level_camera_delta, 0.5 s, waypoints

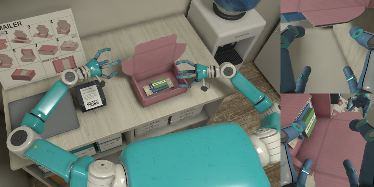R 206 929 678, -97 25 5, -15 -71 69, 91, tips 0 -52 123, 53 0 123, 0 53 123, -49 0 124. L -106 866 700, 78 20 60, 29 74 -61, 92, tips 0 53 123, 53 0 123, 0 -53 123, -53 0 123. Base. Camera 1901, 2 85 52, 100 -2 0

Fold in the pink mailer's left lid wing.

R499508499497499500504t500496499i500500500m500500500r486500498 L496500515500499500501t500500500i501500500m500499500r499500500 B500500500
